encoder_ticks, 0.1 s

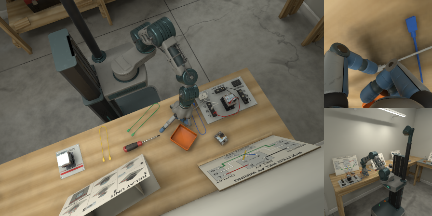R joints -18 94 36 97 18 44 -18, 235 -375 855, -22 -7 -97, 31 -95 0, 9, tips 0 -14 129, -24 0 99, 0 14 128, -131 0 131. Torso joints 574. Base. Camera 77 -739 1996, 8 38 -92, 93 -37 -7
1848,3120,2456,3157,2257,2552,1848,9,0,-14,129,-24,0,99,0,14,128,-131,0,131,574,0,0,2048

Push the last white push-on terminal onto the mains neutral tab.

1851,3117,2435,3155,2264,2573,1837,9,0,-13,130,-23,0,99,0,15,128,-131,0,131,574,0,0,2048
